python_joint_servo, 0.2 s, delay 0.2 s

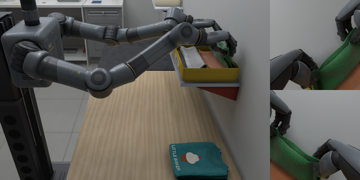R joints 68 31 -34 65 24 -45 33, 859 -142 408, 60 9 -79, 78 13 61, 0, tips 19 45 120, 25 61 125, 6 60 125, -13 52 121. L joints 74 14 -31 52 13 -44 35, 861 19 401, 59 -12 -80, -78 16 -60, 1, tips 18 -44 121, 25 -62 126, 6 -61 127, -13 -51 121. Torso joints 680. Base. Camera 477 -1061 782, 1 86 -51, 100 -1 0
right.servo_j([1.195, 0.547, -0.586, 1.131, 0.425, -0.778, 0.584])
right.gripper.move(0.000)
right.move_thumb(0.019, 0.045, 0.120)
right.move_index(0.025, 0.061, 0.125)
right.move_middle(0.006, 0.060, 0.125)
right.move_ring(-0.013, 0.052, 0.121)
left.servo_j([1.299, 0.250, -0.535, 0.916, 0.229, -0.770, 0.615])
left.gripper.move(0.001)
left.move_thumb(0.018, -0.044, 0.121)
left.move_index(0.025, -0.062, 0.126)
left.move_middle(0.006, -0.061, 0.127)
left.move_ring(-0.013, -0.051, 0.121)
torso.move(0.680)
base.move(0.000, 0.000, 0.000)

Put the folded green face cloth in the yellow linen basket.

right.servo_j([1.173, 0.559, -0.598, 1.160, 0.444, -0.810, 0.587])
right.move_thumb(0.021, 0.071, 0.105)
right.move_index(0.023, 0.038, 0.115)
right.move_middle(0.006, 0.047, 0.119)
left.servo_j([1.282, 0.263, -0.566, 0.945, 0.259, -0.808, 0.625])
left.gripper.move(0.000)
left.move_thumb(0.022, -0.072, 0.105)
left.move_index(0.023, -0.035, 0.114)
left.move_middle(0.006, -0.046, 0.119)
